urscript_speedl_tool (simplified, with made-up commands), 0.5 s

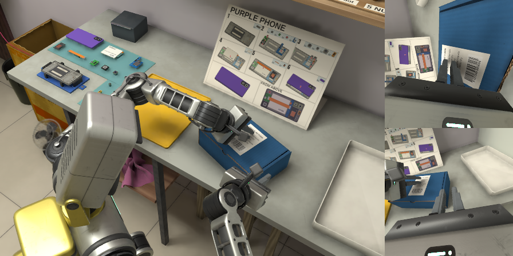R 190 818 588, 59 42 68, 76 0 -66, 16. L 178 873 789, 63 71 32, -63 71 -31, 8. Base. Camera 973, 1 73 68, 100 -1 0

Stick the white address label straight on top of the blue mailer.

right: speedl(in_tool([0.000, 0.000, 0.000, 0.00, 0.00, 0.00]), a=5)
right: rq_move(216)
left: speedl(in_tool([-0.014, -0.034, 0.070, 0.00, 0.00, 0.00]), a=5)
left: rq_move(234)
set_base([0.000, 0.000, 0.000])
